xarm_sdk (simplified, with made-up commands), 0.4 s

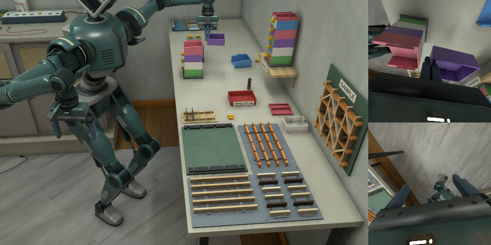R 343 -488 246, 0 0 -100, -90 -43 -1, 110. L 311 534 211, 16 -29 -94, 89 45 1, 2. Base. Camera 1127 -1093 960, -42 69 -59, 86 51 -1
right.set_servo_cartesian([343.3, -488.3, 246.1, -179.7, 0.1, -64.7])
right.set_gripper_position(850)
left.set_servo_cartesian([311.4, 534.1, 210.9, 179.4, 19.2, 116.3])
left.set_gripper_position(18)
base.move(0.0, 0.0, 0.0)

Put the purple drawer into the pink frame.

right.set_servo_cartesian([343.3, -488.3, 246.2, -179.7, 0.1, -64.7])
left.set_servo_cartesian([263.0, 462.6, 239.4, 178.0, 18.2, 119.1])
left.set_gripper_position(0)
base.move(0.0, 0.1, 0.0)
